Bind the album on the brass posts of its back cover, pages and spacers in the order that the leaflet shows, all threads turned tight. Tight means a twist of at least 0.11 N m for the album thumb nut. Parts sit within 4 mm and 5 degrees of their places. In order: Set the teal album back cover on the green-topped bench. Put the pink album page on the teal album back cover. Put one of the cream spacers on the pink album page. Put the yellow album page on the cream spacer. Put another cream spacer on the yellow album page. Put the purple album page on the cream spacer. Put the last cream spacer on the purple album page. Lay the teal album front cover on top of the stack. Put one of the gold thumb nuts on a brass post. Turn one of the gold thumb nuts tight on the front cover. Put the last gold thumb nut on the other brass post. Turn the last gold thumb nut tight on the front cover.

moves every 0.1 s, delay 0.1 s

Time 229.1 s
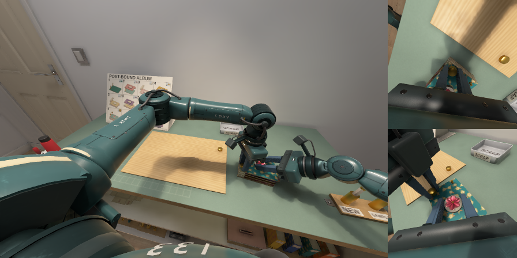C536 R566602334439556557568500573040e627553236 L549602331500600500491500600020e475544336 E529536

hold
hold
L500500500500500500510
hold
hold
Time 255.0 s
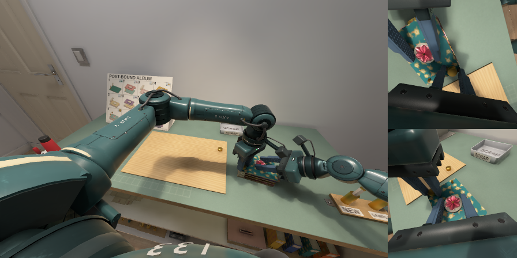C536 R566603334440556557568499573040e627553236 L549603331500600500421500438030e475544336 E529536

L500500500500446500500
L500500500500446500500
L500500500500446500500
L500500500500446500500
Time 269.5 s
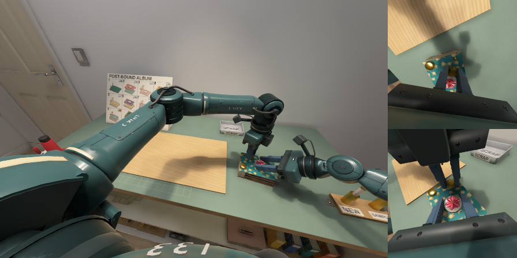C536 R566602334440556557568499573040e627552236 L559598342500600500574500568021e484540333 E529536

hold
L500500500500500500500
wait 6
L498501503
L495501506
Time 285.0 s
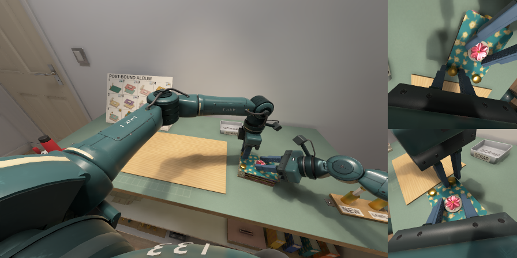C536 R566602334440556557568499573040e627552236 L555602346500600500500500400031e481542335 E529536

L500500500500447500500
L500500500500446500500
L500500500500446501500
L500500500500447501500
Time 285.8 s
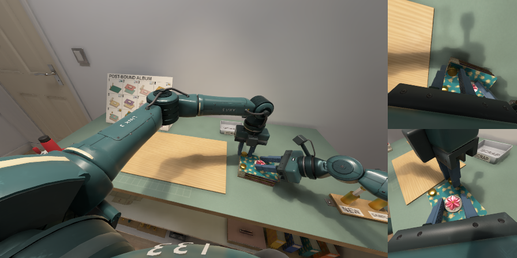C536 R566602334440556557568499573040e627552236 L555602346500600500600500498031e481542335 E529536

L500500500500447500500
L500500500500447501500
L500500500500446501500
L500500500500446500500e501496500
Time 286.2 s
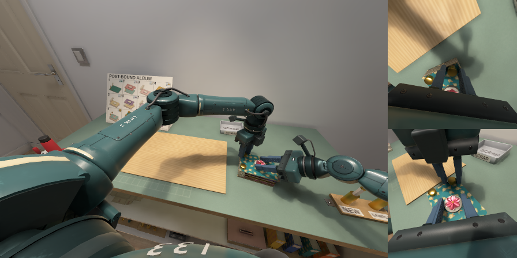C536 R566602334440556557568499573040e627552236 L555602346500600500579500561031e481542335 E529536

L500500500500446500500
L500500500500450500500
L500500500500468500500
L500500500500488500500
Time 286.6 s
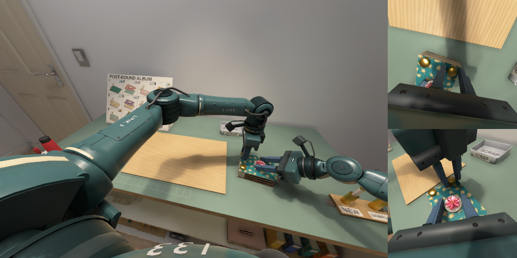C536 R563604332440556557569499573040e623553234 L551603344500600500516500599031e477542333 E529536

hold
L500500500
L500500500500500500469
hold
hold
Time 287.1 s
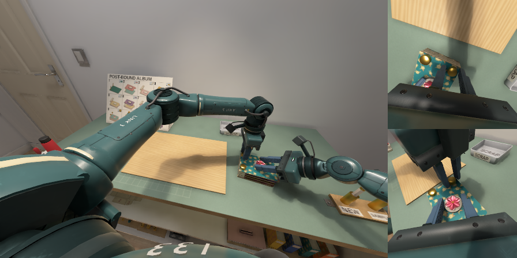C536 R563604332440556557569499573040e623553234 L551603344500600500514500599022e477542333 E529536

hold
L500500500500504500500
L500500500500522500500
L500500500500541500500
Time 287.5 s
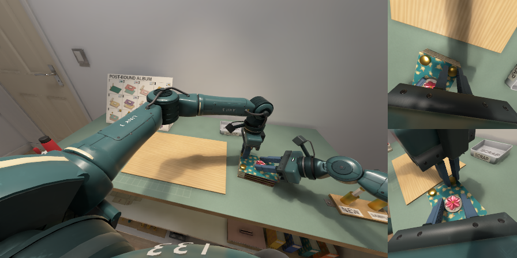C536 R563604332440556557569499573040e623553234 L551603344500600500526500596020e477542333 E529536

L500500500500551500500
L500500500500553500500
L500500500500554500500
L500500500500554500500
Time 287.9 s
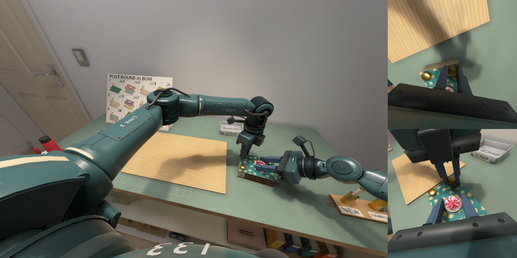C536 R563604332440556557569499573040e623553234 L551603344500600500585500553020e477543333 E529536

L500500500500554500500
L500500500500554500500
L500500500499554500500
L500500500499554500500
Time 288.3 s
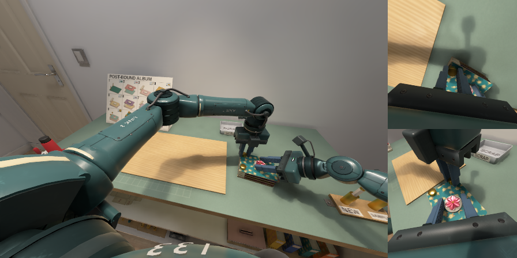C536 R563604332440556557569499573040e623553234 L551603344500600500597500477020e477543333 E529536

L500500500500554500500
L500500500500554499500
L500500500500553499500
L500500500499553500500
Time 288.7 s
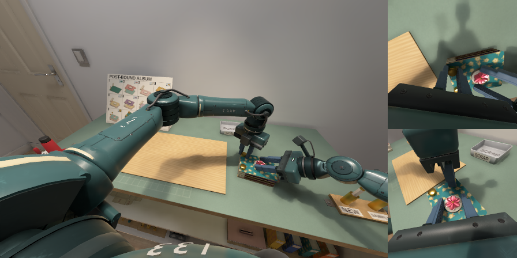C536 R563604332440556557569499573040e623553234 L551603344500600500561500421020e477544333 E529536

L500500500499554500500
L500500500499554500500
L500500500499553499500
L500500500499554499500
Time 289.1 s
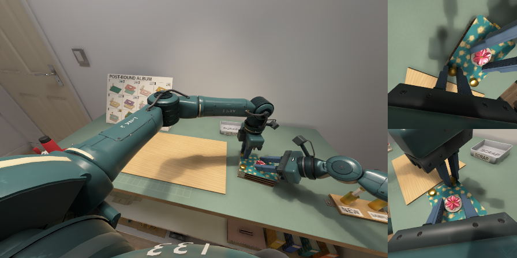C536 R563604332440556557569500573040e623553234 L551603344500600500489500401020e477544333 E529536

L500500500500554500500
L500500500500554500500
L500500500500554500500
L500500500499554500500
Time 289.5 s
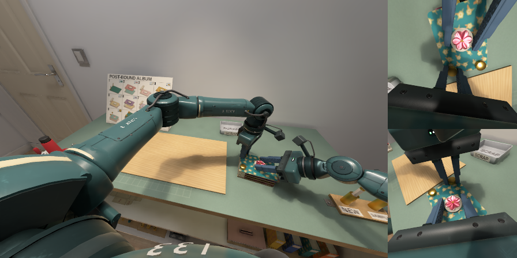C536 R563604332440556557569499573040e623553234 L551603344500600500416500446020e477544333 E529536

L500500500499553500500
L500500500500553500500
L500500500500553500500
L500500500500554500500
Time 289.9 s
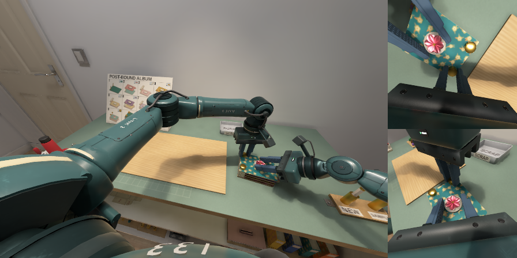C536 R563604332440556557569499573040e623553234 L551603344500600500402500519020e477545333 E529536

L500500500500554500500
L500500500500554500500
L500500500500554500500
L500500500500550500500
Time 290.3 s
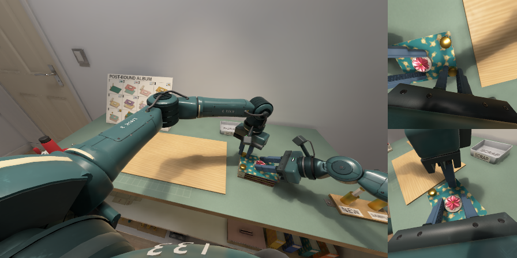C536 R563604332440556557569499573040e623553234 L551603344500600500436500577020e477545333 E529536

L500500500500532500500
L500500500500513500500
hold
hold
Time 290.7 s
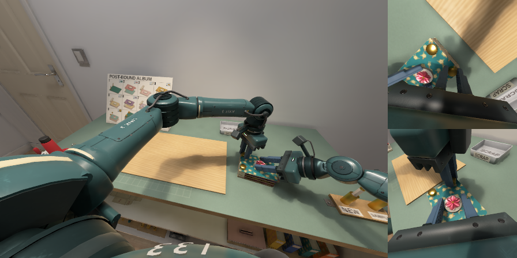C536 R563604332440556557569499573040e623553234 L551603344500600500470500595020e477545333 E529536

L500500500500499500510
hold
hold
hold
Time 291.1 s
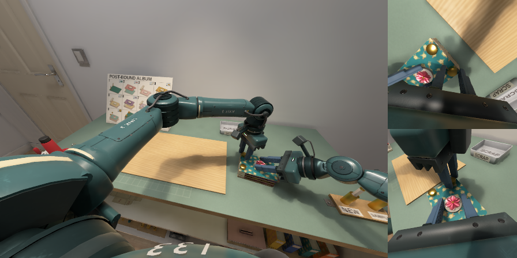C536 R563604332440556557569499573040e623553234 L551603344500600500469500595030e477545333 E529536

L500500500500497500500
L500500500500479500500
L500500500500459500500
L500500500500448501500
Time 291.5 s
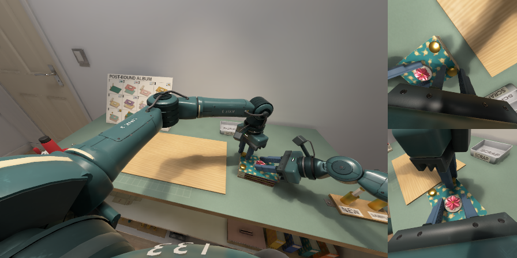C536 R563604332440556557569499573040e623553234 L551603344500600500443500582030e477545333 E529536

L500500500500446501500
L500500500500446500500
L500500500500446500500
L500500500500447500500e500496501
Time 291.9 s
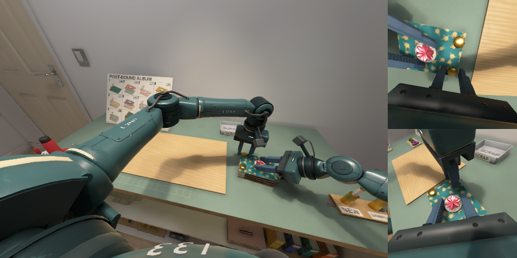C536 R563604332440556557569499573040e623553234 L551603344500600500402500518030e477545333 E529536

L500500500500447500500
L500499500501446500500
L500499500500446500500
L500500500500446500500
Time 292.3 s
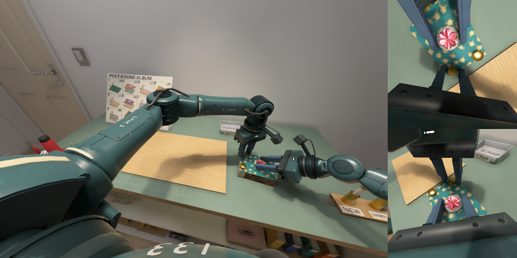C536 R566602334440556557568499573040e627552236 L555602346500600500417500444030e481542335 E529536

L500500500500447500500
L500501500500446501500
L500500500500446500500
L500500500500446500500
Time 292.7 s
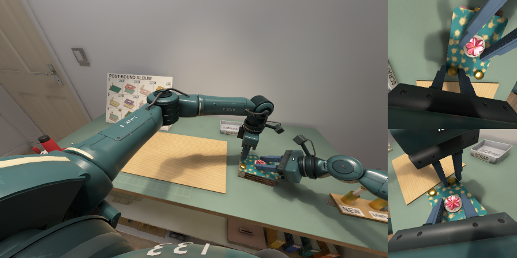C536 R566602334440556557568499573040e627552236 L555602346500600500480500402030e481542335 E529536

L500500500501446500500
L500500500500446501500
L500500500500447500500
L500500500500447500500
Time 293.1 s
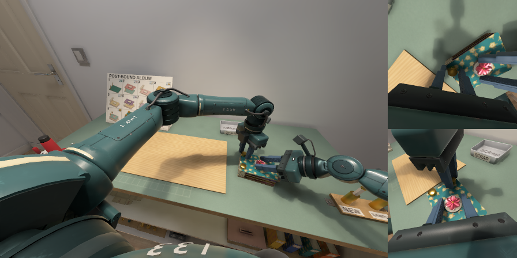C536 R566602334440556557568499573040e627552236 L555602346500600500547500412030e481542335 E529536

L500500500500446500500
L500500500500446501500
L500500500500446501500
L500500500501447500500
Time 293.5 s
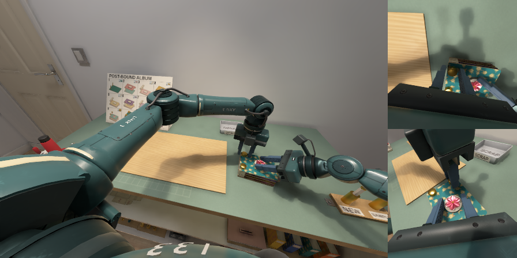C536 R566602334440556557568499573040e627552236 L555602346500600500595500470030e481542335 E529536

L500500500501447500500
L500500500500446500500
L500500500500446500500
L500500500500446500500
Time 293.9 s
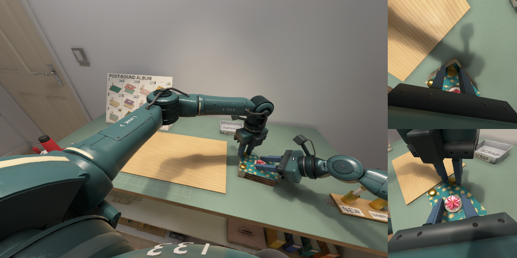C536 R566602334440556557568499573040e627552236 L555602346500600500589500545030e481542335 E529536

L500500500500446500500e501496500
L500500500500446500500
L500500500500450501500
L500500500500468501500
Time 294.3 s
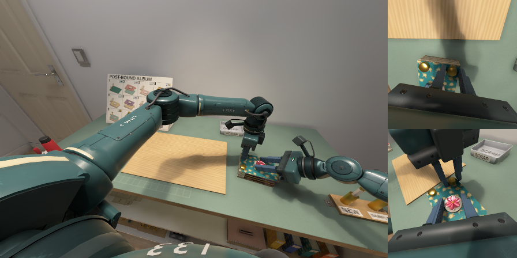C536 R563604332440556557569499573040e623553234 L551604344500600500525500597030e477543333 E529536

L500500500
hold
hold
L500500500500500500469
hold
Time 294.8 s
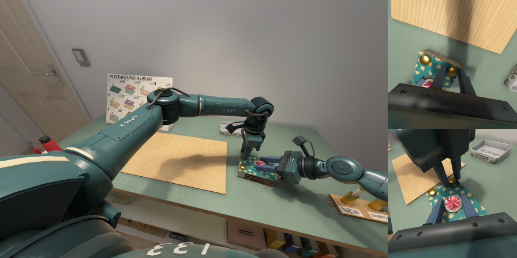C536 R563604332440556557569499573040e623553234 L551603344500600500514500599030e477543333 E529536

hold
hold
L500500500500504500500
L500500500500522499500
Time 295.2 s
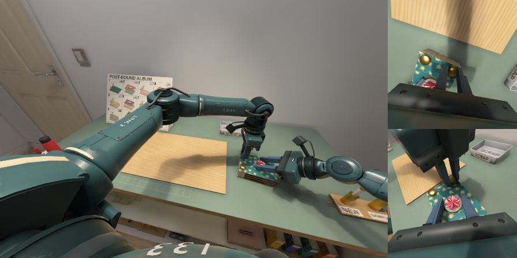C536 R563604332440556557569499573040e623553234 L551603344500600500514500599021e477543333 E529536

L500500500500541499500
L500500500500551500500
L500500500500553500500
L500500500500554500500
